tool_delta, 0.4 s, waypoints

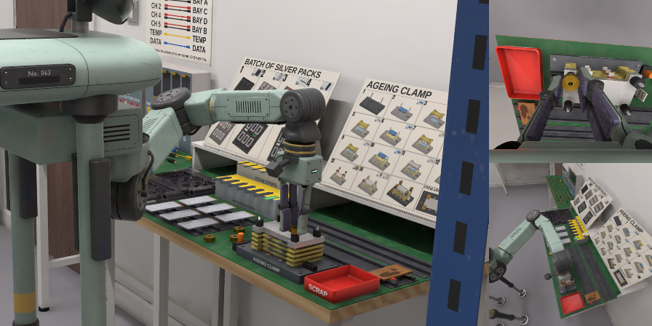R 125 510 1599, 0 100 0, -67 0 75, 24. Base. Camera 1424, 1 23 97, 100 -4 0

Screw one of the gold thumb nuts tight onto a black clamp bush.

R501500501500500615492 B500500500
